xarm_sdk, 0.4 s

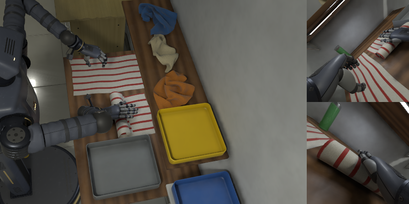R 521 52 864, 52 0 -86, 86 0 52, 28, tips 55 104 74, 27 144 97, 5 150 106, -18 145 97, -40 123 85. L 427 300 1013, 17 -4 -98, -95 25 -17, 59, tips 15 -10 124, 21 -84 125, 4 -84 125, -13 -85 121, -27 -87 110. Base. Camera 297 -816 2424, 23 50 -84, 97 -23 12
right.set_servo_cartesian([521.3, 51.5, 864.2, 148.9, 0.1, 90.2])
right.set_gripper_position(245)
right.move_thumb(55.2, 104.1, 73.7)
right.move_index(27.0, 143.5, 96.9)
right.move_middle(4.5, 149.9, 106.5)
right.move_ring(-17.9, 144.7, 97.1)
right.move_little(-40.2, 122.5, 85.0)
left.set_servo_cartesian([427.5, 300.1, 1012.7, -170.0, 0.3, -104.5])
left.set_gripper_position(525)
left.move_thumb(14.6, -10.0, 124.2)
left.move_index(21.1, -84.2, 125.3)
left.move_middle(4.0, -84.5, 125.4)
left.move_ring(-13.0, -85.1, 121.4)
left.move_little(-27.5, -86.9, 109.6)
base.move(0.0, 0.0, 0.0)

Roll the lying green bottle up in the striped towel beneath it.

right.set_servo_cartesian([542.8, 51.1, 862.5, 149.0, 0.2, 90.2])
right.set_gripper_position(246)
right.move_thumb(54.9, 103.8, 74.8)
right.move_index(27.2, 143.4, 96.7)
right.move_middle(4.5, 153.1, 102.2)
right.move_ring(-18.0, 144.7, 97.0)
right.move_little(-40.3, 122.5, 84.9)
left.set_servo_cartesian([428.0, 300.1, 1012.4, -170.0, 0.3, -104.6])
left.move_thumb(14.7, -9.8, 124.2)
left.move_index(21.1, -84.6, 125.3)
left.move_middle(4.1, -84.7, 125.4)
left.move_ring(-12.9, -85.3, 121.4)
left.move_little(-27.5, -86.8, 109.6)
